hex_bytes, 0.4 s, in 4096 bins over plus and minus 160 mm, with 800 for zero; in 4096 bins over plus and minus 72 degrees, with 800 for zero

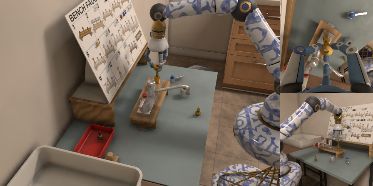R 66 703 1108, -1 100 -1, 96 0 -28, 30, tips 0 -22 146, 19 12 146, -21 12 146. Base. Camera 871, -1 61 79, 100 2 0

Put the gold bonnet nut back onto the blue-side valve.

8117E784E800800800E4A800800800800800800800800800800800800
